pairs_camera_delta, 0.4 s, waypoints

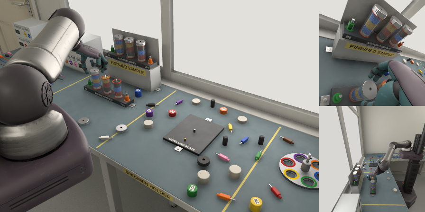R -293 -162 1278, 3 84 55, 95 -19 24, 52, tips 14 13 124, 24 80 126, 6 80 125, -10 40 62, -21 39 57. Base. Camera 665, -4 -84 -55

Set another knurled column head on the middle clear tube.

position x=-3 y=-25 z=-44 rotation rx=+0.0 ry=+0.4 rz=+0.2 grip=-1 thumb thumb_x=+1 thumb_y=+1 thumb_z=+0 index index_x=+0 index_y=+0 index_z=+0 middle middle_x=+0 middle_y=+0 middle_z=+0 ring ring_x=+0 ring_y=+0 ring_z=+3 little little_x=+0 little_y=+0 little_z=+2 | base forward=+0 left=+0 turn_left=+0.0
